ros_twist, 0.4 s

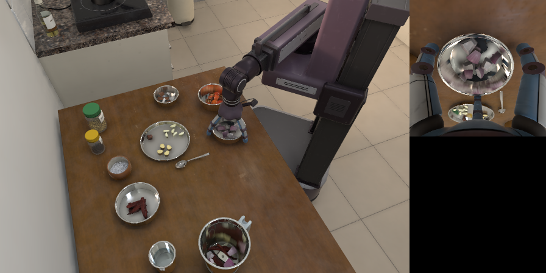R 194 447 793, 0 0 -100, -17 99 0, 142, tips 0 -82 147, 71 41 147, -71 41 147. Camera -46 1189 1756, 26 -55 -80, -91 -41 -1

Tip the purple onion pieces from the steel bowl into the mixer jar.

twist: {linear: {x: 0.000, y: 0.000, z: 0.000}, angular: {x: 0.00, y: 0.00, z: 0.00}}
gripper: {position: 0.128}
thumb: {thumb_x: 0.000, thumb_y: 0.024, thumb_z: 0.001}
index: {index_x: -0.022, index_y: -0.013, index_z: 0.001}
middle: {middle_x: 0.022, middle_y: -0.013, middle_z: 0.001}
